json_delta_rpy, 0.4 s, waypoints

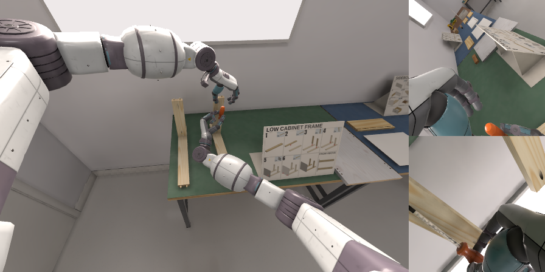R 784 -62 1029, 55 -75 38, 69 66 30, 6, tips 22 40 152, 25 78 154, 9 56 79. L 766 -69 1138, 28 6 -96, -17 99 1, 47, tips 21 -24 153, 34 -92 154, 9 -92 154. Base. Head 2 46. Camera 125 3 1538, 70 3 -72, 4 -100 0

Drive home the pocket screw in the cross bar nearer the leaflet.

{"right": {"position": {"x": 1.5, "y": -1.3, "z": 0.5}, "rotation": {"roll": 0.1, "pitch": 0.1, "yaw": 0.0}, "grip": 0.00, "thumb": {"thumb_x": 2.8, "thumb_y": 18.2, "thumb_z": -5.3}, "index": {"index_x": 1.7, "index_y": -19.9, "index_z": -6.8}, "middle": {"middle_x": 0.0, "middle_y": 0.0, "middle_z": -0.1}}, "left": {"position": {"x": 0.4, "y": -0.1, "z": -0.5}, "thumb": {"thumb_x": 0.2, "thumb_y": 0.1, "thumb_z": 0.0}, "index": {"index_x": 0.0, "index_y": -0.3, "index_z": 0.3}, "middle": {"middle_x": 0.0, "middle_y": 0.2, "middle_z": -0.2}}, "base": {"forward": 0.1, "left": 0.0, "turn_left": 0.0}}
